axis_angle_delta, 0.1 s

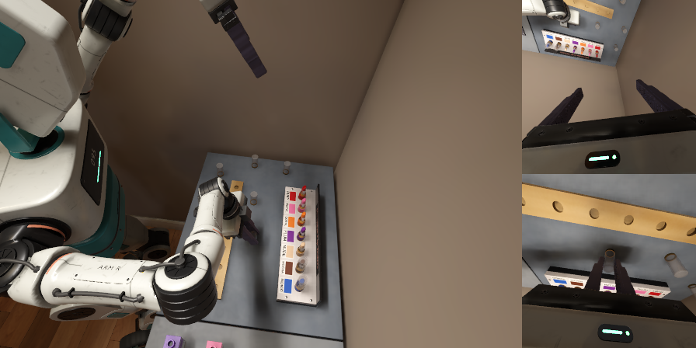R 506 -144 38, 39 -15 -91, 37 93 0, 24. L 533 39 550, 50 0 -87, 0 100 0, 128. Base. Camera 383 -514 858, 21 58 -79, 96 -28 5

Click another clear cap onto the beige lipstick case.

right position: 0.4 -0.3 0.7; gripper: 0.0
